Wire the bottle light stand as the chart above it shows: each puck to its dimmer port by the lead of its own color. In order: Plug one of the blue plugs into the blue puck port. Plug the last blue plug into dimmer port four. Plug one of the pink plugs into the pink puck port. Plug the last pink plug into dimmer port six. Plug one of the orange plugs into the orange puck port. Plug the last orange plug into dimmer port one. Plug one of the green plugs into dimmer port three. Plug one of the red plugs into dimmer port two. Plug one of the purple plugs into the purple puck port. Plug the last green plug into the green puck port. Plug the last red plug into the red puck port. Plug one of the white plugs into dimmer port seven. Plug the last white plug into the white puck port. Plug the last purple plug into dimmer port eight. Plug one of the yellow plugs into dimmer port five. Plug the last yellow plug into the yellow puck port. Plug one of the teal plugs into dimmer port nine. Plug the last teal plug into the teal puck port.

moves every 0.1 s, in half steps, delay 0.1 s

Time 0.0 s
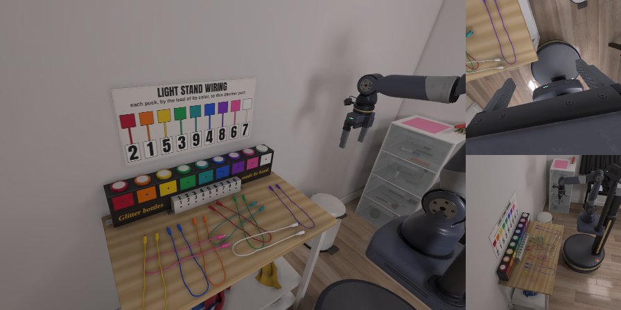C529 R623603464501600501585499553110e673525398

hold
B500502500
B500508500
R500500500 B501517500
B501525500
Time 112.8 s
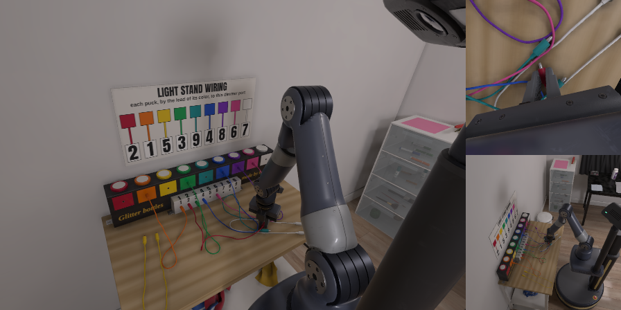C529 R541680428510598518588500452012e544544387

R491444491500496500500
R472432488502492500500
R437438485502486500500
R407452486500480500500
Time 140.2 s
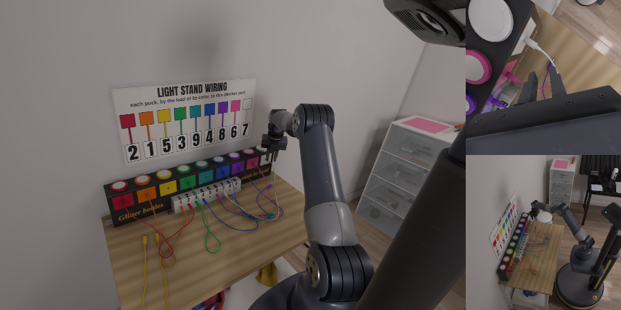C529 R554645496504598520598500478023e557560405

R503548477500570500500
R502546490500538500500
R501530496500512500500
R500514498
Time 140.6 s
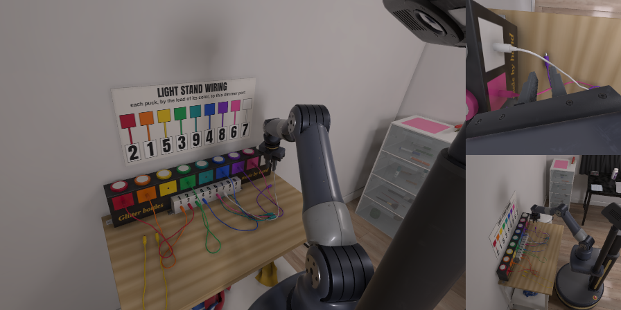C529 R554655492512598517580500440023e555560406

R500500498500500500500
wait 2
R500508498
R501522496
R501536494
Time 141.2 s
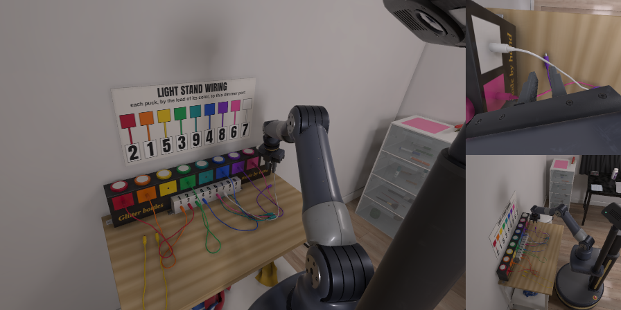C529 R554656492512598517580500440023e554562406

R501546496
R501558496500498500500
R501562496
R501560496
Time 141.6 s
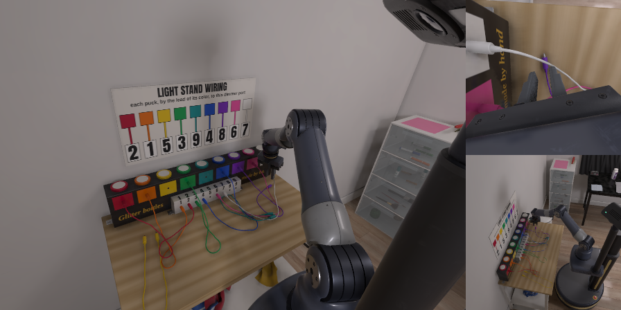C529 R554667491512598516580500441023e554566409

R500550498
R500538498
R502528498
R502516498
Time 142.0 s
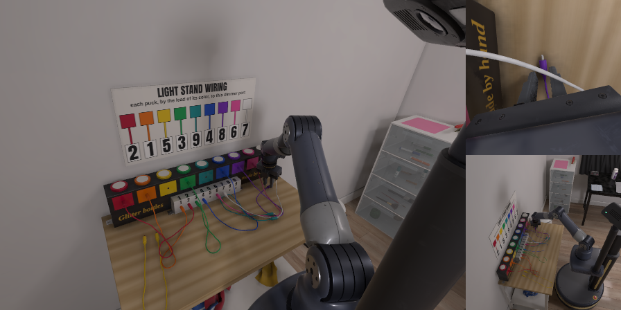C529 R554678491512598517581500441023e554571413

hold
hold
R500498500500500500477
hold
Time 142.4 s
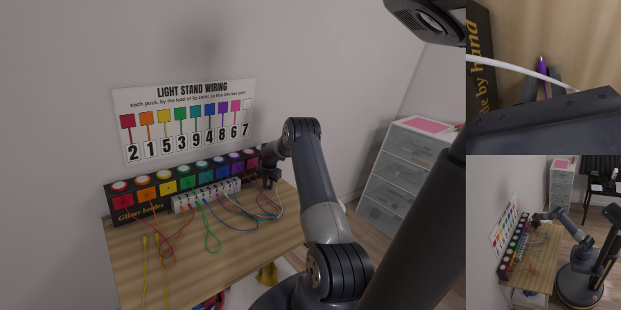C529 R554680491512598517581500441023e554572413

hold
hold
hold
hold
R502480498
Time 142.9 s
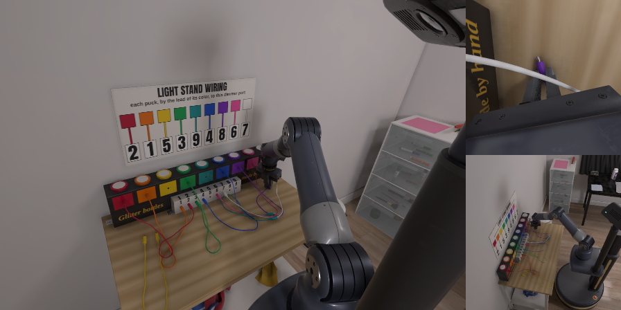C529 R554680491512598517581500441012e554572413

R502460498500498498500
R500436498500490500500
R500414498500480500500
R501402494500466500500
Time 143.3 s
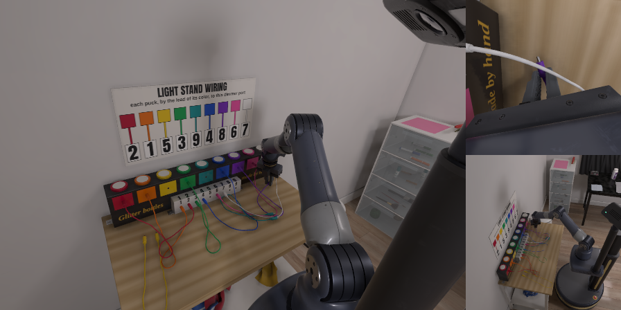C529 R554673491511598517583500444012e554568411

R499400490500456500500
R485418480500456500500
R466448465498458500500
R440484450500450500500
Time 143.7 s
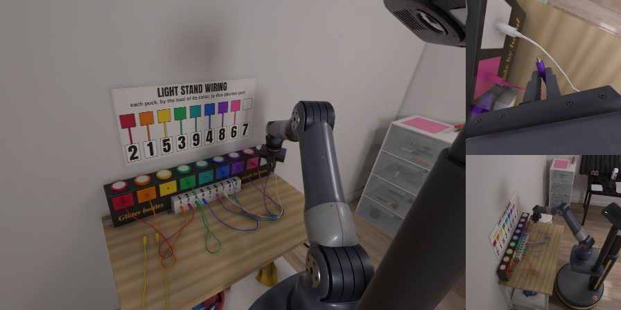C529 R553653489506598520595500470012e556556402

R422514441500442500500
R414534436498438500500
R409544433498436500500
R410546437500440502500
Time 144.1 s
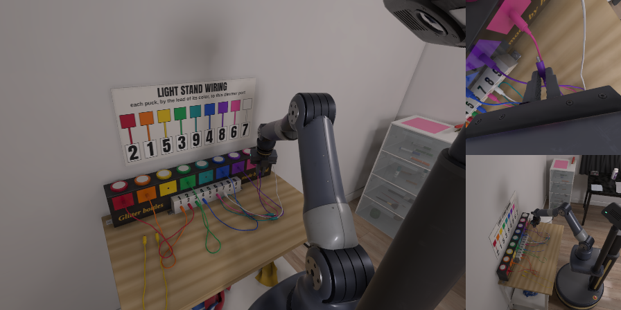C529 R537654477498598520599500513012e550550395

R410550439500446502500
R425554457500462500500
R440556475500476500500
R463550493
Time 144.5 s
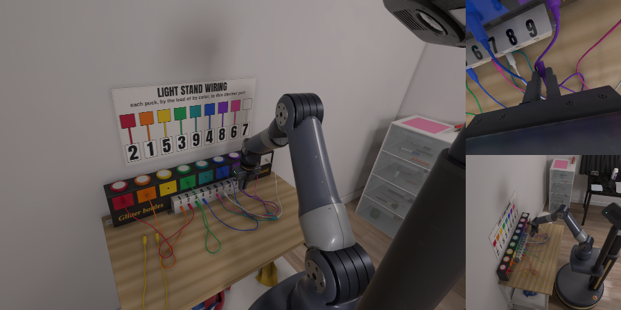C529 R518666465491598518587499550012e542551395

R481536507
R493518507
R498506502500498500500
hold
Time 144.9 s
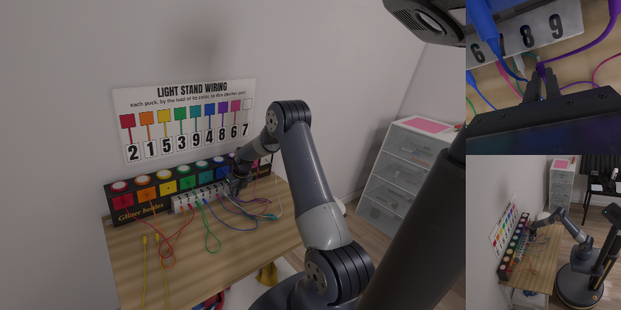C529 R512674465489598517584500554012e538557399

hold
hold
R501500504498502500500
R497500509496502499500
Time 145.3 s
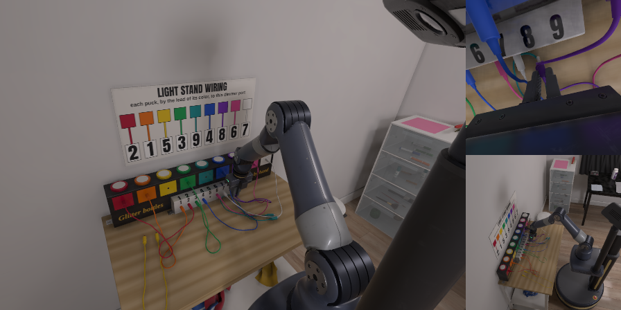C529 R512674465489598517584500554012e538557399

R495500509
R493500507
R493498509
R493498509
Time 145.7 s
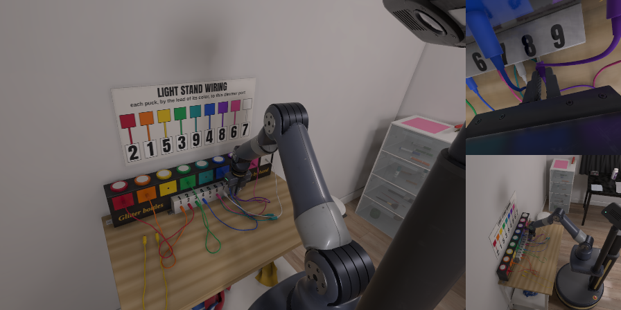C529 R511675468490598515584500554012e537559400

R494498511
R492498513
R490498516
R490498518
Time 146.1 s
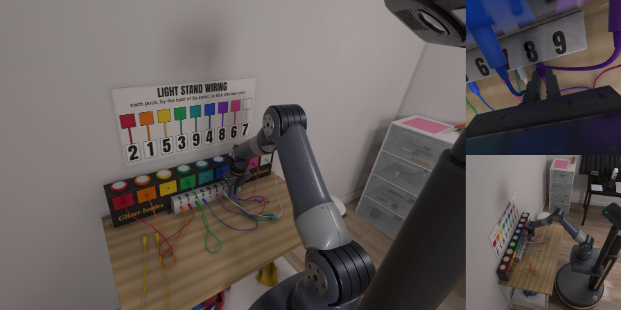C529 R510675469491599514584500554012e537560401

R490498516
R495498509
R498498502
R502498498
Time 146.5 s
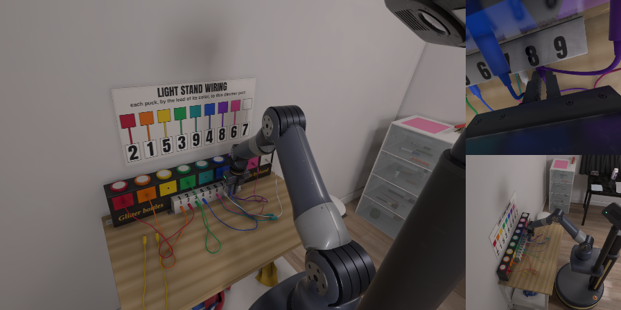C529 R509675470491599514584500554012e536561402

R503498495
hold
hold
R503496495500500500511
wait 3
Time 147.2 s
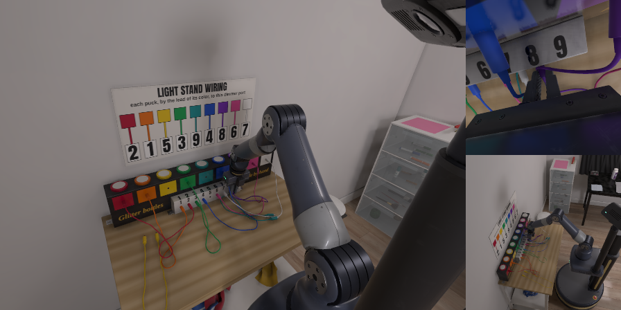C529 R509675470490598515584500554012e537560401

hold
hold
hold
hold
R500492498
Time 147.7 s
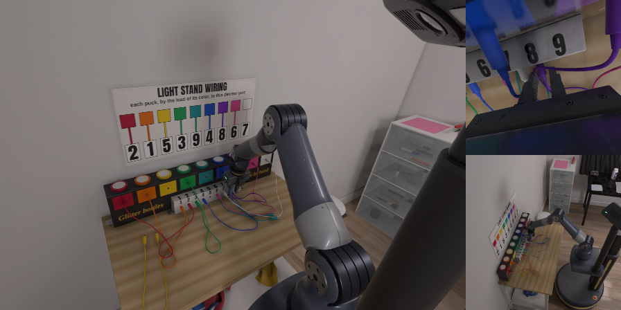C529 R510674469490598515584500554023e537560401

R502476498
R501452496500500500508
R503428495
R498410486500502500500
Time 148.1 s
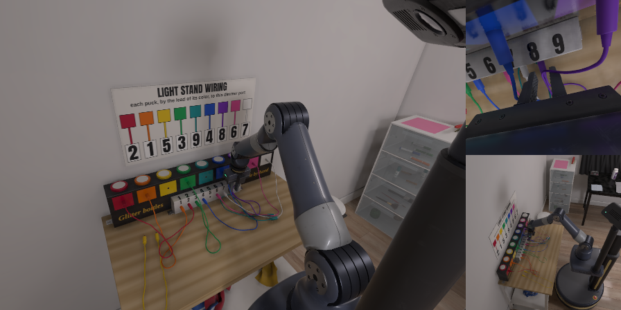C529 R510669469490598515584500554028e538557399

R486406472500504500500
R467420452500504500500
R445448431500506500500
R431478417500506500500
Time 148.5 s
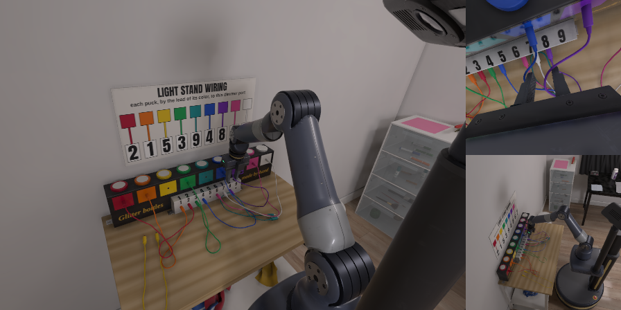C529 R506650463491598516586500552031e539546388

R424498412500506502500
R425508414500506502500
R424510412500508500500
R424510412500508500500
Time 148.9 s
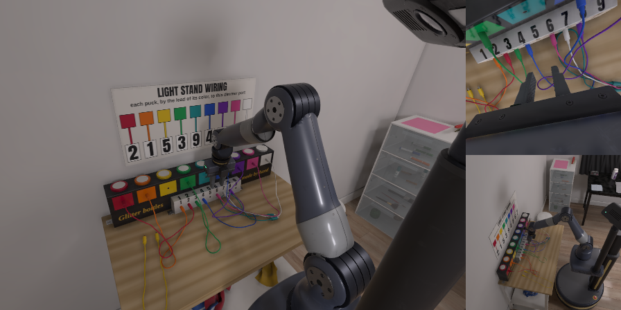C529 R489649445491598517588500547031e533541377

R422510413500508502500
R423508414500508502500
R424510412500506500500
R424510412500506500500
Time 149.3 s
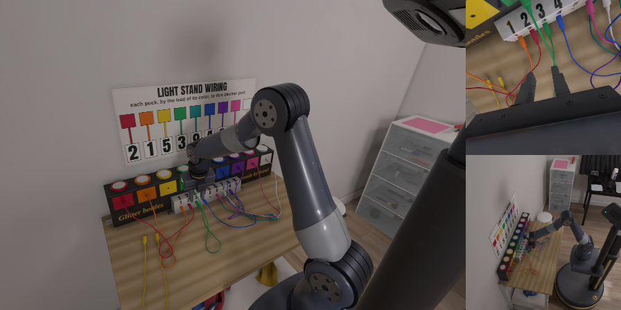C529 R472651426492598518591500542031e525541369

R425508414500506502500
R425510414500506502500
R425512416498508500500
R422520425498506500500
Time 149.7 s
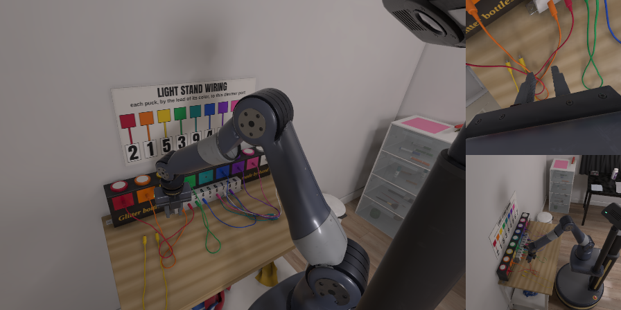C529 R454653407493598520593500537031e515543361

R423534443500504502500
R431548474500504502500
R449556508
R465554525500502502500
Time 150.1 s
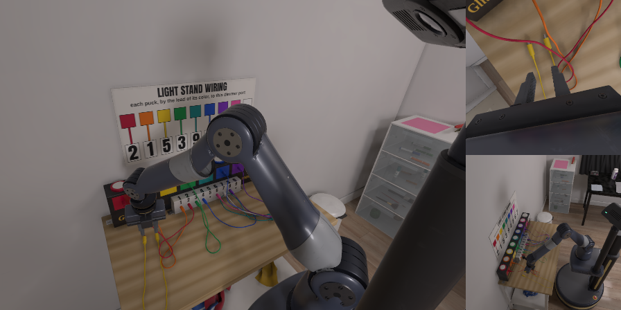C529 R437661395493598520594500533031e503551358

R480540527
R490522518
R497508509
R502500502500500500500
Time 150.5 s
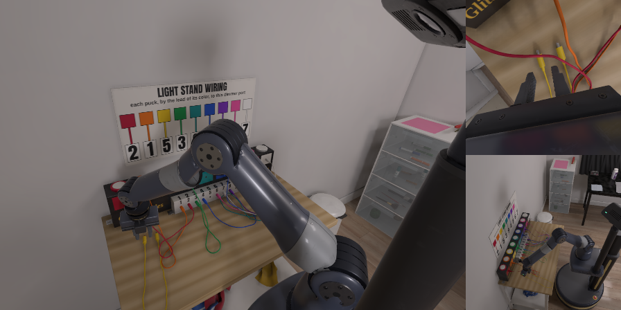C529 R431670400493598520595500532031e496560362

hold
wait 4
R504498501
hold
R502498500
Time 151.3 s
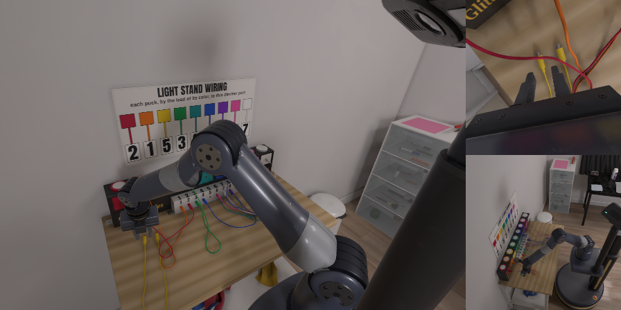C529 R431671400493598520595500532031e496560362

hold
R500498500
R497504509
R494512513500498500500
R494526513
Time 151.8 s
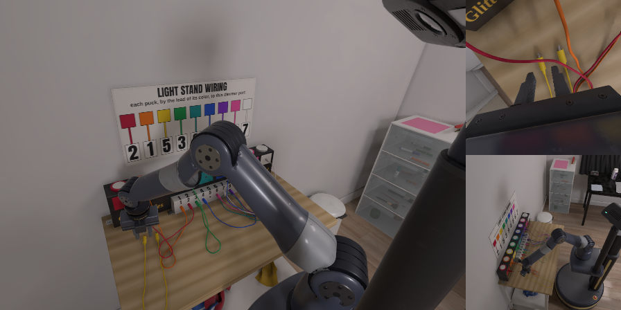C529 R431672402494598520595500532031e496561363

R495536509500496502500
R499538504
R500528500500500500500
R502514498
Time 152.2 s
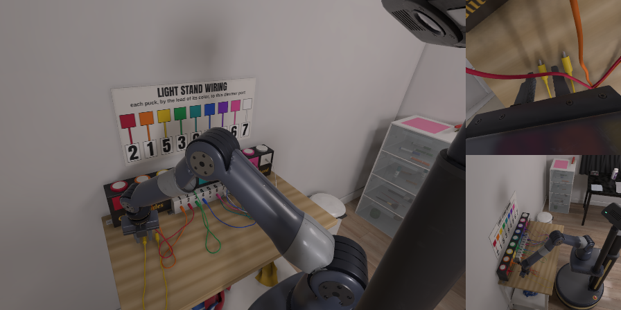C529 R430679403493598520594500534031e493566365

hold
R502500500
R502498500500500500470
hold
hold
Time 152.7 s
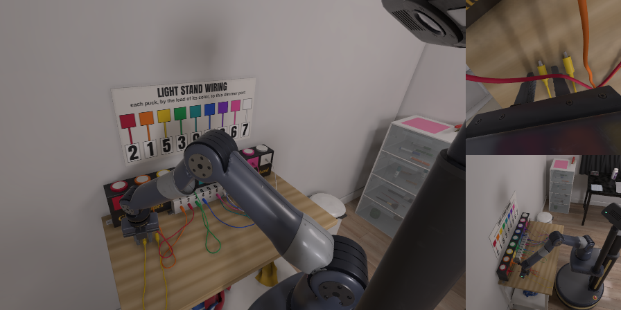C529 R430681403493598520594500534031e492567365

hold
hold
hold
hold
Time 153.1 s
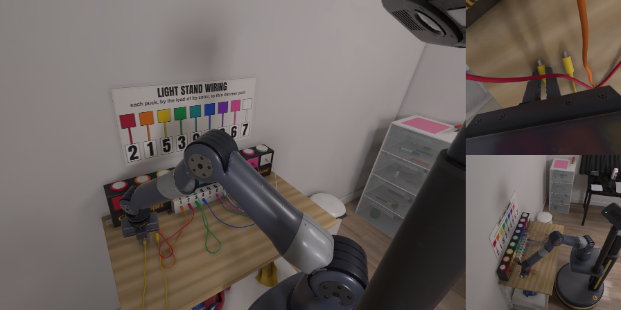C529 R430680403493598520594500534011e492567365

hold
R502476500
R502450500
R506414499502498502500
R510386501505496503500
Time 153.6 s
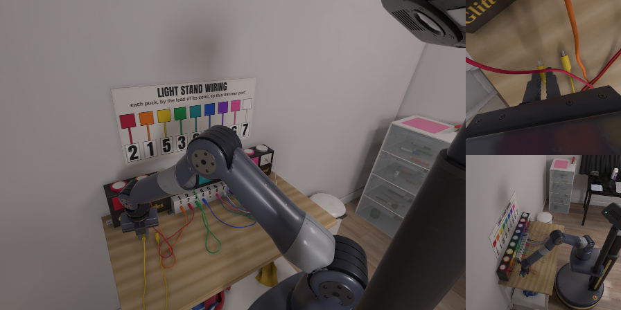C529 R430673403493598520594500534011e494564364

R514364500509492505500
R520352501515490506500
R524352500517488506500
R525346502517486508500
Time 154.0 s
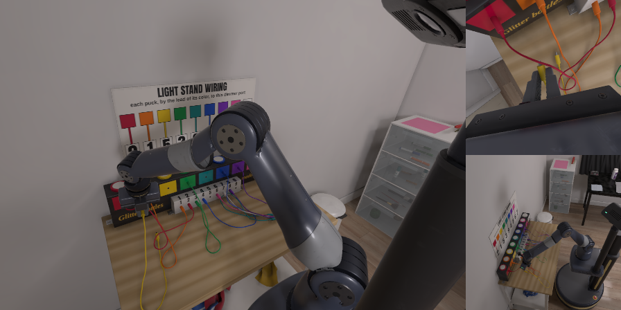C529 R433643403487595528592501540011e506548358

R525348502520486509500
R525346502520486511500
R524352500520484511500
R524346500522482513500
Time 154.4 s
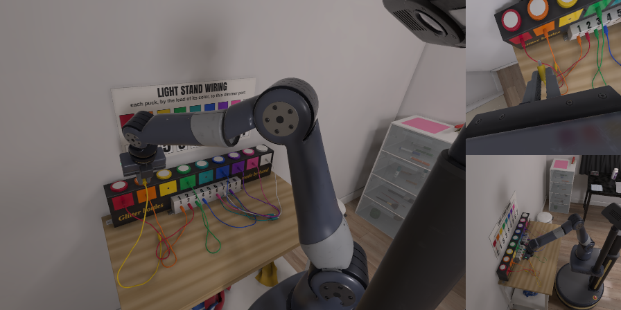C529 R438610404477589539586501550011e524535350

R524348500520484515500
R522348501520484515500
R522350501520484513500
R522346501518484515500
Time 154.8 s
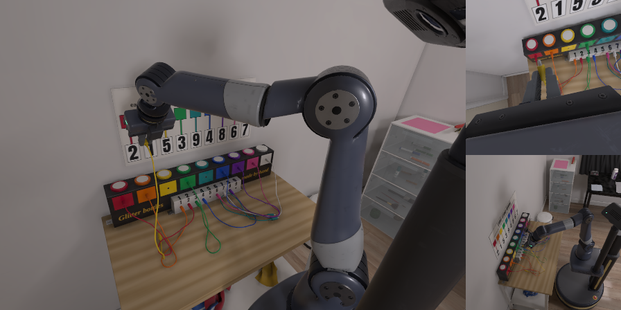C529 R443576404462579549579500561011e541528342

R524346500517484516500
R524346500517484516500
R524346498517486516500
R522350499515486516500
